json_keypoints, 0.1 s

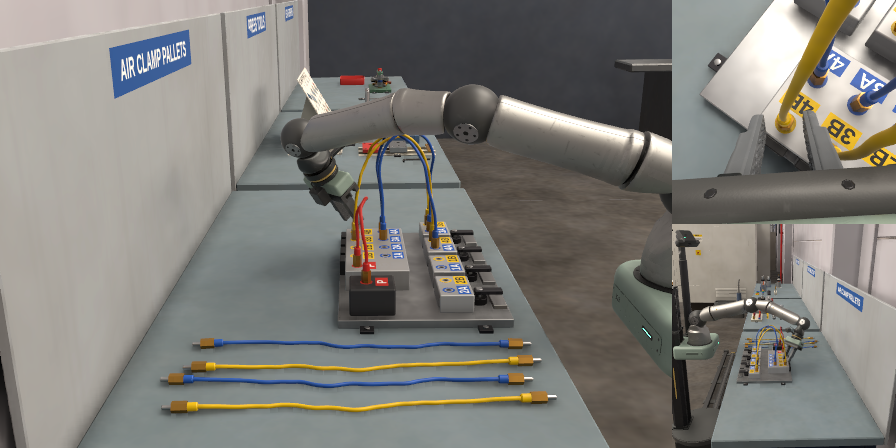R 608 -328 94, -44 -35 -83, -64 76 1, 32. Base. Camera 587 1189 552, 3 -95 -30, -100 -3 -2
{"arm": {"points": [660.8, -285.4, 193.3, 624.8, -347.6, 93.8, 591.5, -308.0, 94.6]}, "base": [0.0, 0.0, 0.000]}

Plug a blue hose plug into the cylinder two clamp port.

{"arm": {"points": [673.8, -272.2, 220.2, 640.6, -334.6, 119.8, 605.9, -296.2, 120.8]}, "base": [-0.1, -0.1, 0.000]}
